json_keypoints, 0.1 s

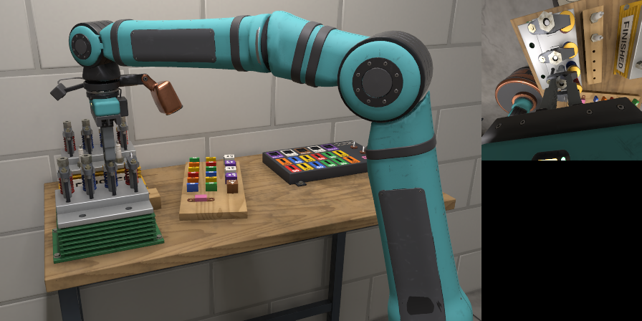R 637 383 191, 0 0 -100, 99 -13 0, 18. Base. Camera -335 613 531, 82 -46 -35, -49 -87 0
{"arm": {"points": [636.5, 383.3, 311.2, 618.0, 385.5, 191.2, 655.8, 380.6, 191.3]}, "base": [0.0, 0.0, 0.000]}

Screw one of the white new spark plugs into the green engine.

{"arm": {"points": [636.7, 383.6, 311.8, 628.4, 390.2, 191.8, 643.5, 377.0, 191.7]}, "base": [-0.1, 0.2, 0.000]}
